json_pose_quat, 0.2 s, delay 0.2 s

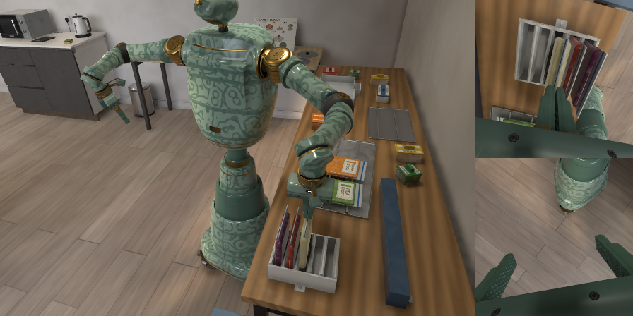R 294 -397 1094, -31 14 -94, 42 91 0, 110. L 452 547 1085, -9 -3 -100, 27 -96 1, 2. Base. Camera 1075 771 1702, -68 -48 -55, -55 83 -6
{"right": {"position": [0.294, -0.397, 1.094], "rotation": [0.171, -0.213, -0.961, -0.037], "gripper": 0.110}, "left": {"position": [0.452, 0.547, 1.085], "rotation": [0.010, 0.989, 0.136, -0.047], "gripper": 0.002}, "base": [0.000, 0.000, 0.000]}

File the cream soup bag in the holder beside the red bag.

{"left": {"position": [0.458, 0.548, 1.078], "rotation": [0.010, 0.990, 0.136, -0.033], "gripper": 0.000}}
